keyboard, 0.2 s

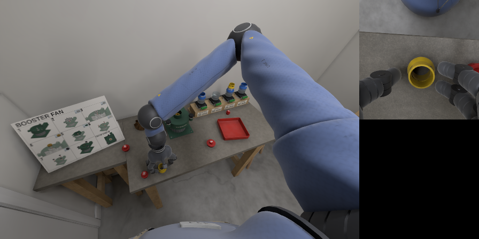R -93 688 313, -1 100 0, -94 -1 -35, 51, tips 0 -38 176, 15 36 178, -15 36 178. Base. Camera 1537, 0 73 69, 100 0 0

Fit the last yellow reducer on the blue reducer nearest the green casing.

> a1 f4 x6 thumb 0 2 0 index 0 -2 0 middle 0 -2 0
